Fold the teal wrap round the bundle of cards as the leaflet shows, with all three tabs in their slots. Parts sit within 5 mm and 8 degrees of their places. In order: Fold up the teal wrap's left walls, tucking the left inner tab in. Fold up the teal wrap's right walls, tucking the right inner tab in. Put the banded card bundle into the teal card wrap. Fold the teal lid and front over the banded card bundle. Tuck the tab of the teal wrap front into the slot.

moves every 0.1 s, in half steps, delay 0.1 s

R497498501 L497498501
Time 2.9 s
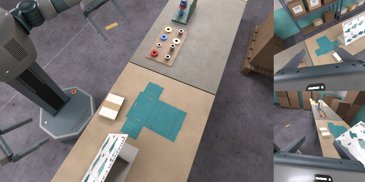C562 R382683308559549564574498433128e277704265 L472638407556563446426508433128e441644513

R500498500
R508498501
R522498499504502500500
R542498499506502501500
R562498499508504501500
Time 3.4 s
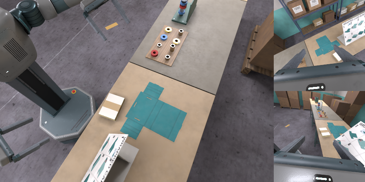C562 R384683308559549564574498433128e279704265 L471638407556563446426508433128e441644513

R584498502510504502500
R603498508512506503500
R622498516513506506500
R637496527512504507500
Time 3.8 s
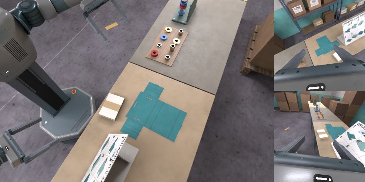C562 R396683308560546566573503431128e290706266 L472638407556563446426508433128e441644513

R651494540509504510500
R662494554504502511500
R666494569501502513500
R667492582496502514500e668442541
